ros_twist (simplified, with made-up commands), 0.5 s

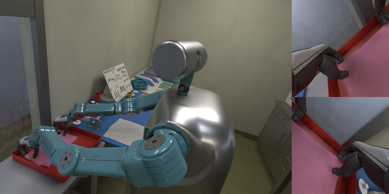R 669 -125 25, 9 0 -100, 100 -2 9, 37, tips 15 21 125, 21 73 125, 5 73 126. L 672 77 25, 9 -1 -100, -100 2 -9, 38, tips 15 -20 124, 21 -73 125, 4 -73 125. Base. Camera 47 558 724, 19 -89 -41, -94 -28 17

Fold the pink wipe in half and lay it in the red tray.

right_twist: {linear: {x: 0.002, y: -0.001, z: 0.004}, angular: {x: 0.00, y: 0.00, z: 0.00}}
right_gripper: {position: 0.037}
right_thumb: {thumb_x: 0.000, thumb_y: 0.000, thumb_z: 0.000}
right_index: {index_x: 0.000, index_y: 0.000, index_z: 0.000}
right_middle: {middle_x: 0.000, middle_y: 0.000, middle_z: 0.000}
left_twist: {linear: {x: 0.000, y: -0.001, z: 0.003}, angular: {x: 0.00, y: 0.00, z: 0.00}}
left_gripper: {position: 0.037}
left_thumb: {thumb_x: 0.000, thumb_y: 0.000, thumb_z: 0.000}
left_index: {index_x: 0.000, index_y: 0.000, index_z: 0.000}
left_middle: {middle_x: 0.000, middle_y: 0.000, middle_z: 0.000}
cmd_vel: {linear: {x: 0.000, y: 0.000}, angular: {z: 0.000}}
